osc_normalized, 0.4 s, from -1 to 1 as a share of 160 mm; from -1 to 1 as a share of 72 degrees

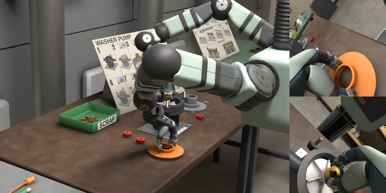R 430 7 122, 0 -1 -100, -99 13 0, 20, tips 12 23 104, 20 55 105, 5 56 105, -9 36 46. L 328 186 24, -1 0 -100, 9 100 -1, 53, tips 12 -7 105, 20 -74 106, 5 -72 106, -8 -34 56. Base. Camera -331 1405 643, 49 -81 -32, -85 -53 3

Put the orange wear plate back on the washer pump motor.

[-0.018, 0.004, -0.007, 0.001, -0.003, -0.686, 0.89, 0.000, 0.000, 0.000, 0.000, 0.000, 0.000, -0.004, 0.001, 0.007, 0.000, 0.000, 0.000, -0.004, 0.000, -0.003, 0.000, 0.002, 0.006, -0.22, 0.001, 0.004, 0.000, 0.000, 0.027, 0.000, 0.000, 0.006, -0.006, 0.000, 0.000, 0.000, 0.000, 0.000, 0.000]
